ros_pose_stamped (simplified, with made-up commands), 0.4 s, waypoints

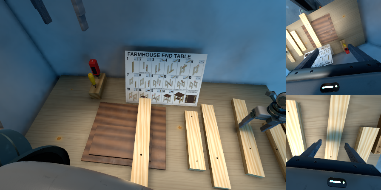R 620 -438 83, 0 0 -100, 11 -99 0, 100. L 469 399 590, 0 0 -100, 0 100 0, 128. Base. Head 19 53. Camera 125 24 801, 57 19 -80, 32 -95 0
right_pose: {position: {x: 0.6195, y: -0.4380, z: 0.0833}, orientation: {x: 0.998, y: 0.056, z: 0.000, w: 0.002}}
right_gripper: {position: 0.1001}
left_pose: {position: {x: 0.4686, y: 0.3989, z: 0.5898}, orientation: {x: -0.001, y: 1.000, z: -0.001, w: 0.000}}
left_gripper: {position: 0.1280}
base: {forward: 0.0000, left: 0.0000, turn_left: 0.000}
head: {pan: 0.328, tilt: 0.923}

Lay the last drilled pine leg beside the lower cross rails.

right_pose: {position: {x: 0.6195, y: -0.4388, z: 0.0175}, orientation: {x: 0.998, y: 0.057, z: 0.001, w: 0.002}}
left_pose: {position: {x: 0.4688, y: 0.3990, z: 0.5897}, orientation: {x: -0.001, y: 1.000, z: -0.001, w: 0.000}}
base: {forward: 0.0001, left: 0.0001, turn_left: 0.000}
